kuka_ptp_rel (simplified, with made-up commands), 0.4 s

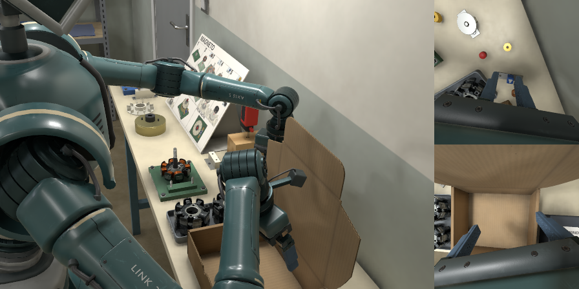R joints 46 50 -53 129 -127 93 49, 417 -178 149, 36 10 -93, 26 -97 0, 110. L joints 73 16 -76 62 -108 90 90, 569 106 92, -1 0 -100, 73 -68 -1, 32. Torso joints 472. Base. Camera 95 -741 720, 30 82 -49, 94 -33 3

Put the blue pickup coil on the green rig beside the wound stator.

L: PTP_REL {A1 -1.36, A2 -5.14, A3 -1.60, A4 -4.97, A5 -1.04, A6 -2.49, A7 -3.55}
